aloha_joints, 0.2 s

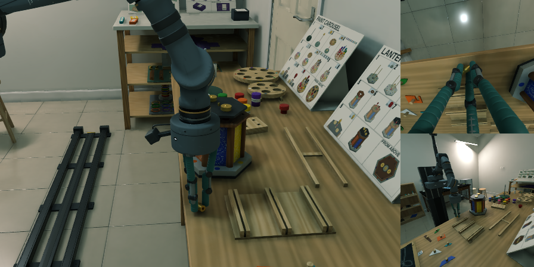R joints -7 14 63 88 -11 32 -47, 634 -38 844, 2 -2 -100, -56 83 -3, 20. Torso joints 849. Base. Camera 569 -766 1360, 9 90 -43, 100 -10 0
[-0.124, 0.248, 1.096, 1.543, -0.184, 0.554, -0.822, 0.15, 0.849, 0.000, 0.000, 0.000]

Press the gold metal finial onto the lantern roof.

[-0.083, 0.253, 1.050, 1.607, 0.029, 0.513, -0.966, 0.08, 0.849, 0.000, 0.000, 0.000]
